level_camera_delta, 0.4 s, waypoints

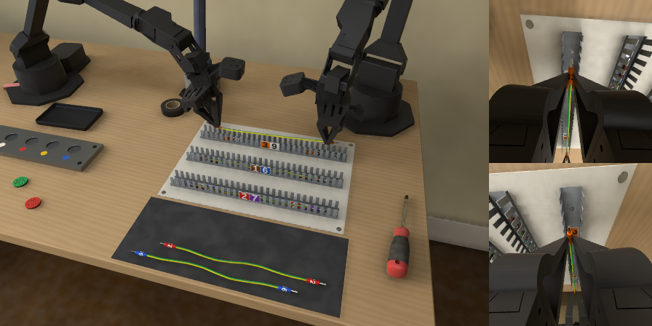R -75 516 734, 32 94 -10, 28 1 96, 5. L 169 517 664, -5 100 2, -29 0 -96, 5. Camera 566, -1 66 75, 100 2 0

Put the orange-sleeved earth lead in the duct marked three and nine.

R501516502501500502496 L500518499501498499496
